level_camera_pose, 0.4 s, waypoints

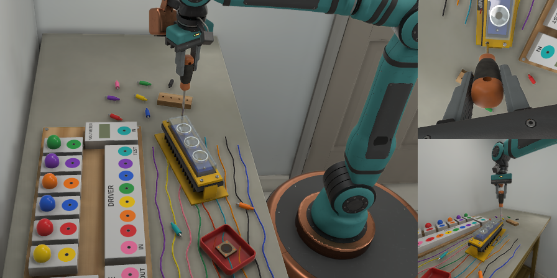R 20 745 1125, 0 100 0, -76 0 -65, 32. Camera 971, 7 65 75, 99 -10 0
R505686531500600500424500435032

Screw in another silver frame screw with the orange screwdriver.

R505687531500600500404500529023
